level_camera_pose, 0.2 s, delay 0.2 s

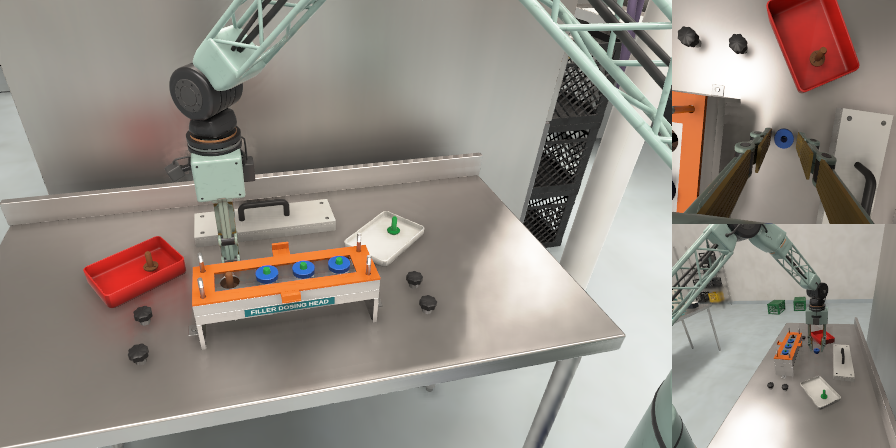R -200 614 769, 0 100 0, -22 0 98, 50. Base. Camera 1505, 1 57 82, 100 -1 0
R450653442500600500478500598050 B500500500

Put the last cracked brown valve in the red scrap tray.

R451639440500600500478500598030
